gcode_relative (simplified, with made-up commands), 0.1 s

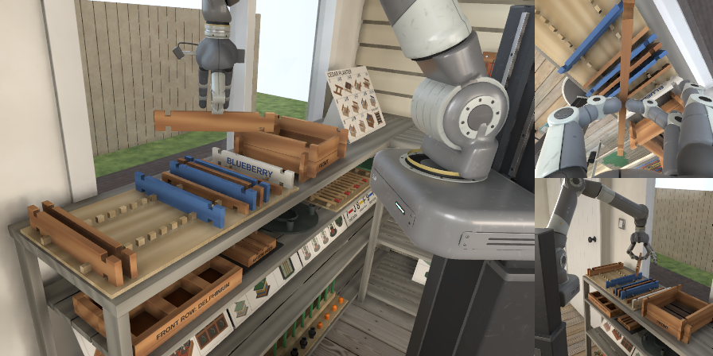R 484 -334 224, 0 -2 -100, 12 -99 2, 5, tips 0 -16 158, 30 99 175, 0 13 160, -30 98 175. Base. Camera 434 618 448, -9 -92 -39, -100 7 6

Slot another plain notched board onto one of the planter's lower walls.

G91 G1 X-7.9 Y-13.9 Z-0.1 A0.0 B0.0 C-6.5 S0.0
